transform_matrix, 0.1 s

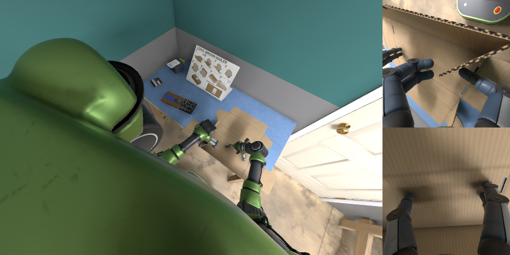R 468 -53 866, 1 0 -100, 4 -100 0, 126, tips 0 -75 146, 12 75 147, -12 74 146. L 386 117 906, 9 -50 -86, -15 85 -50, 42, tips 0 30 129, 12 -29 131, -12 -29 131. Base. Camera 78 41 1778, 33 28 -90, 64 -77 0
right matrix: 0.999 0.037 0.007 0.468 0.038 -0.999 -0.004 -0.053 0.006 0.004 -1.000 0.866; gripper: 0.126; thumb: 0.000 -0.075 0.146; index: 0.012 0.075 0.147; middle: -0.012 0.074 0.146
left matrix: -0.985 -0.150 0.090 0.386 -0.175 0.851 -0.496 0.117 -0.002 -0.504 -0.864 0.906; gripper: 0.042; thumb: 0.000 0.030 0.129; index: 0.012 -0.029 0.131; middle: -0.012 -0.029 0.131
base: 0.000 0.000 0.000

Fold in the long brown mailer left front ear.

right matrix: 0.999 0.047 0.000 0.464 0.047 -0.999 -0.001 -0.055 0.000 0.001 -1.000 0.856
left matrix: -0.999 0.034 -0.025 0.356 0.042 0.867 -0.497 0.090 0.004 -0.498 -0.867 0.901; gripper: 0.041; thumb: 0.000 0.029 0.130; index: 0.012 -0.030 0.131
